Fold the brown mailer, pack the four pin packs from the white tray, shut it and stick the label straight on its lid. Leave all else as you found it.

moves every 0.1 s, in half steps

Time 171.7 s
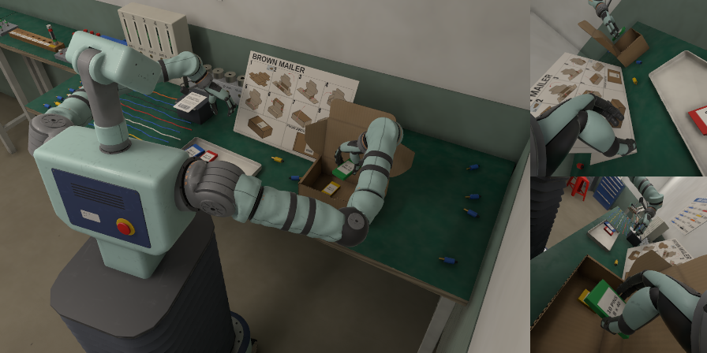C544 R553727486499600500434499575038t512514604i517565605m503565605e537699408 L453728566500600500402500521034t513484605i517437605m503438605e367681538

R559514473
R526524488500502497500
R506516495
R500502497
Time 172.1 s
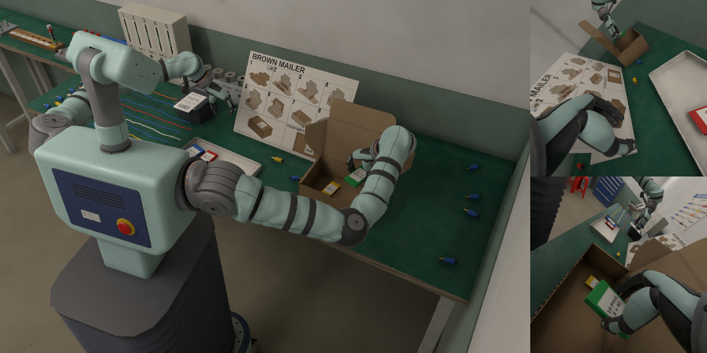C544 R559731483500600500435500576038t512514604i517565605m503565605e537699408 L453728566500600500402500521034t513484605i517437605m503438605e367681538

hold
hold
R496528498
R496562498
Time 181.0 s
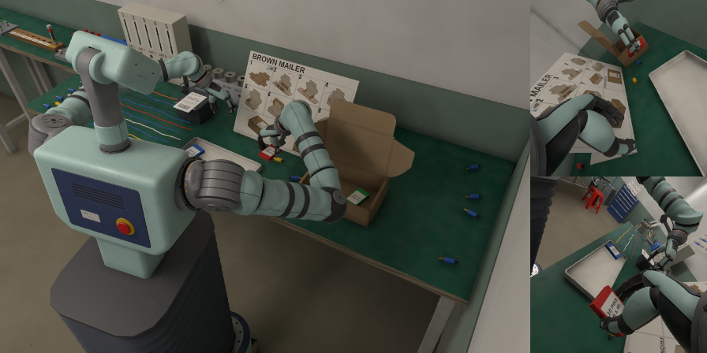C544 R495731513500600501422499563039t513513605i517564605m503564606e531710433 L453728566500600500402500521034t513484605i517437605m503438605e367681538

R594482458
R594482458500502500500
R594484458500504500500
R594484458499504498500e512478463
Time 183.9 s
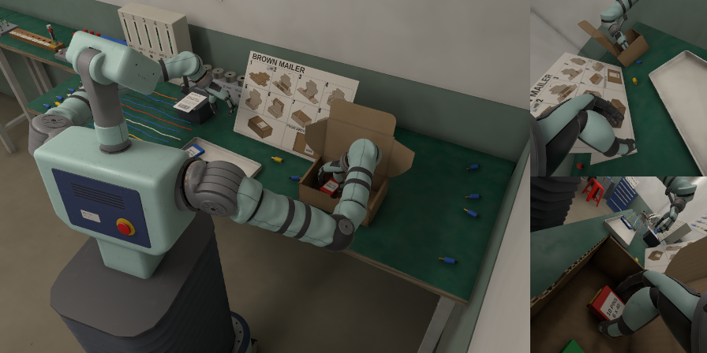C544 R540752494500600500425500566051t512507605i518570606m503570605e532712414 L453728566500600500402500521034t513484605i517437605m503438605e367681538

hold
hold
hold
R497490500
R497452500e508484503
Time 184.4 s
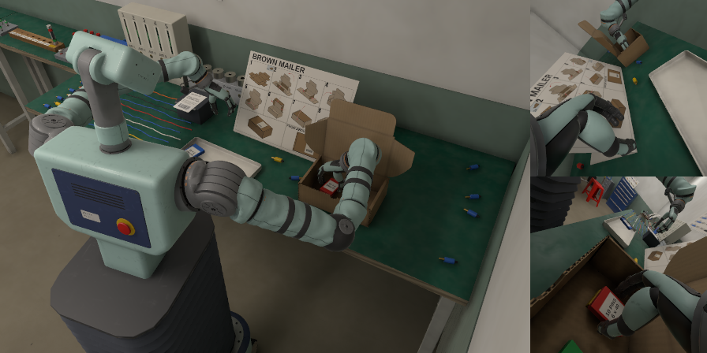C544 R540750494500600500425500566052t513507605i518571605m503572605e532711414 L453728566500600500402500521034t513484605i517437605m503438605e367681538

R496410498e520462499
R490394498e526450499
R479398503t500497500i500503500m500503500
R449428518t500496500i500504500m500504500
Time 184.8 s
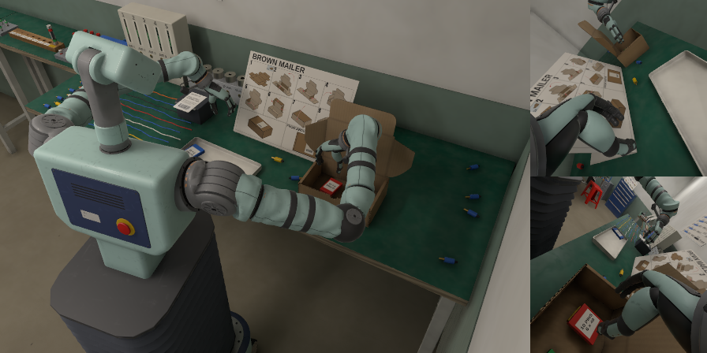C544 R537729495501600500425500566055t513505605i518573606m503573605e537702413 L453728566500600500402500521034t513484605i517437605m503438605e367681538

R420458533t500497500
R406476542
R401486544501502502500
R399490543e488522550
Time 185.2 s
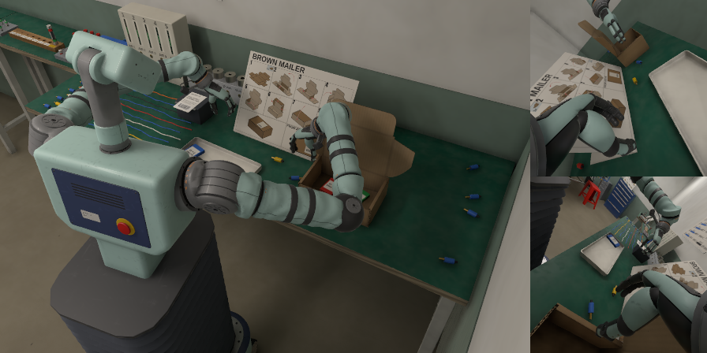C544 R517725504500600499425501566059t513503605i518575605m503575605e537701420 L453728566500600500402500521034t513484605i517437605m503438605e367681538

R402492543501502502500e483524557
R401496544e482522561
R401496544501502502500e480520565
R401498544e475520569
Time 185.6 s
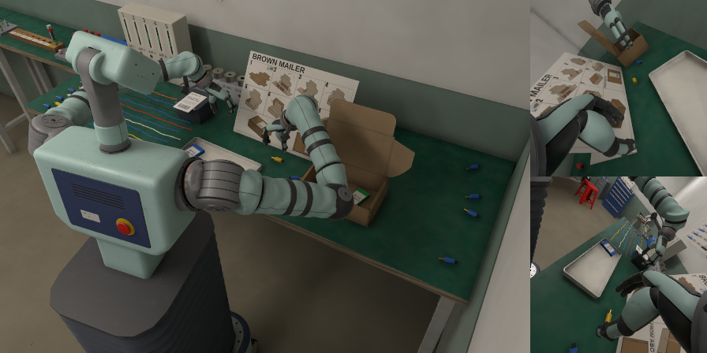C544 R495725514500600499426500568059t513503605i518575605m503575605e534705433 L453728566500600500402500521034t513484605i517437605m503438605e367681538

R401498544503502500500e470518572
R401500544e462518573
R401500544501502502500e455516573
R401502544e450514573
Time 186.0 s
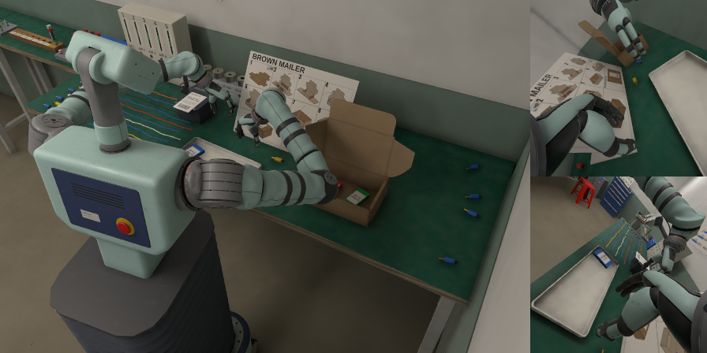C544 R474726524500600500427500569059t513503605i518575605m503575605e526708449 L453728566500600500402500521034t513484605i517437605m503438605e367681538

R401504544501502502500e445514571
R402508543e440514568
R402512543503502500500e435514565
R403516544503504500500e429514559
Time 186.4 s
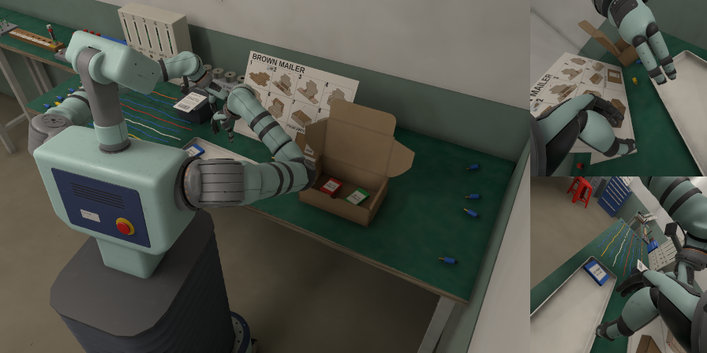C544 R453728535500600500428500570059t513503605i518575605m503575605e514710464 L453728566500600500402500521034t513484605i517437605m503438605e367681538

R405522543e425512554
R408528543502502499500e422512547
R412534542
R424532534503502500500
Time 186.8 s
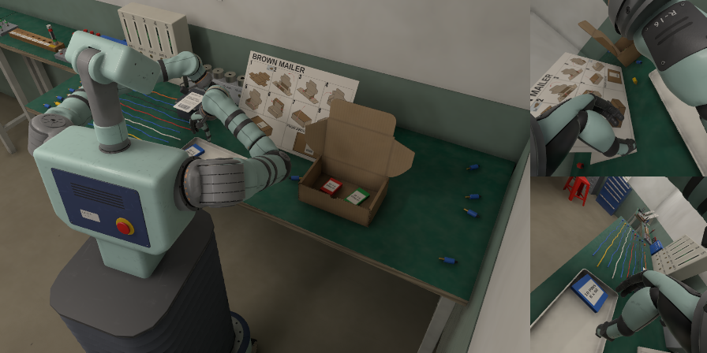C544 R434735545500600499429501571059t513503605i518575605m503576605e497712475 L453728566500600500402500521034t513484605i517437605m503438605e367681538

R441528527
R458520518
R472512511e478496511
R487506503e492494507
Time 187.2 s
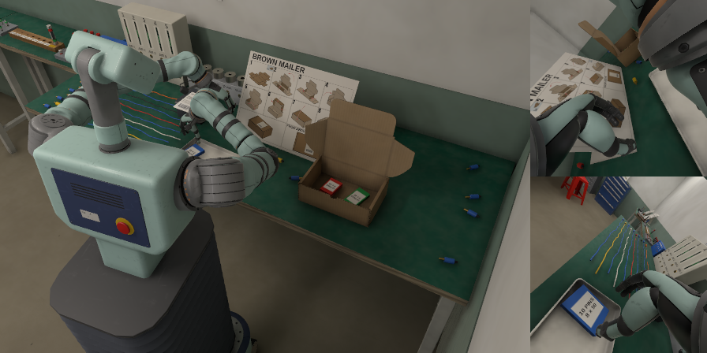C544 R425740549500600500430500571059t513503605i518575605m503576605e489712479 L453728566500600500402500521034t513484605i517437605m503438605e367681538

R497500500
hold
hold
R500514497t500498500i500502500m500502500
R502532496e503506495
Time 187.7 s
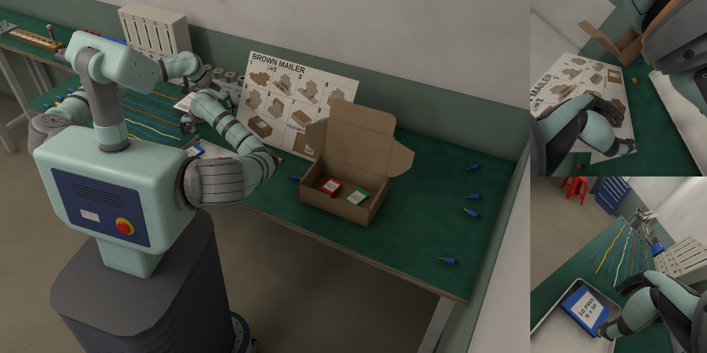C544 R425741549500600500430500571060t513503605i518576606m503576605e488713478 L453728566500600500402500521034t513484605i517437605m503438605e367681538

R502540496t500498500i500502500e510500496
R503538497e505504496
R503532497
R500528497
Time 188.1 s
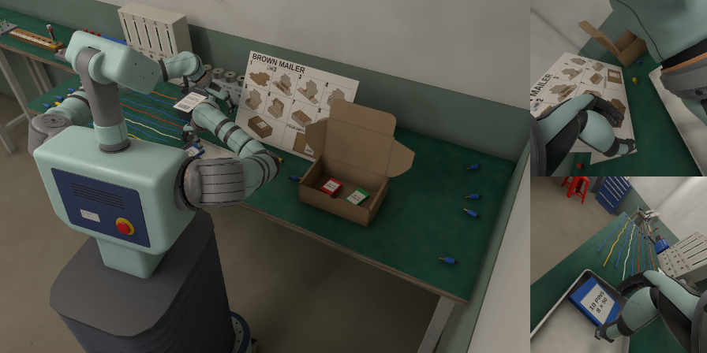C544 R426750549500600500430500571063t513501605i518577606m503577605e490714477 L453728566500600500402500521034t513484605i517437605m503438605e367681538

R500522497
R500516497
R500512497
R499508498
